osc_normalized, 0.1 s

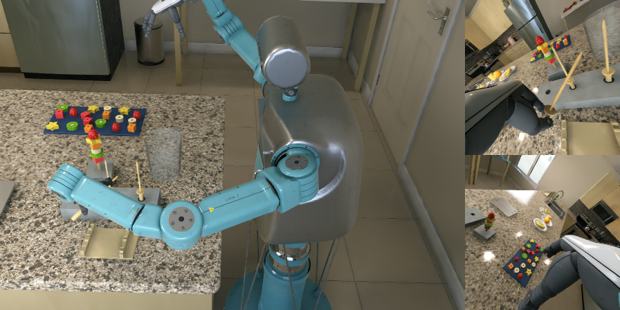R 448 -348 384, 0 0 -100, 100 0 0, 96, tips 15 -12 123, 21 106 124, 4 106 125. L 630 182 105, -10 -6 -99, -55 84 0, 0, tips 15 -35 124, 17 -55 125, 6 -45 63. Base. Camera 258 1056 991, -3 -79 -62, -100 1 4

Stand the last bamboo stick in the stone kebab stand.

[0.000, 0.000, 0.000, 0.000, 0.000, 0.000, -1.00, 0.000, 0.000, 0.000, 0.000, 0.000, 0.000, 0.000, 0.000, 0.000, 0.017, -0.033, 0.013, -0.046, 0.057, 0.075, 1.00, 0.000, 0.000, 0.000, 0.000, 0.000, 0.000, 0.000, 0.000, 0.000, 0.000, 0.000, 0.000]
